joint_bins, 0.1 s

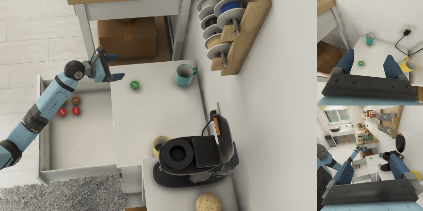R joints 51 19 -21 137 -105 68 5, 398 -59 719, 23 97 -7, 97 -22 12, 94. L joints 0 19 44 103 -139 55 -31, 499 713 309, 88 25 -40, 24 -97 -7, 77. Torso joints 305. Camera 525 -19 1515, 9 41 -91, 99 -12 4

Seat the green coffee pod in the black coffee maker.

128 128 128 128 128 128 128 255 130 126 127 118 122 123 129 201 128
